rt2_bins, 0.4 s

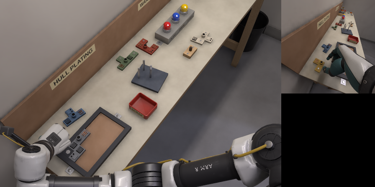R 582 -404 72, 34 -29 -90, -65 -76 -1, 15, tips 15 26 124, 15 68 126, 7 44 74, -10 41 66, -21 39 59. Base. Camera 324 41 945, -4 -56 -82, -100 8 0

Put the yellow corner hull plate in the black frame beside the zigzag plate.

0 129 121 120 128 128 115 214 128 128 128 128 128 128 128 128 128 128 128 128 128 128 128 128 128 128
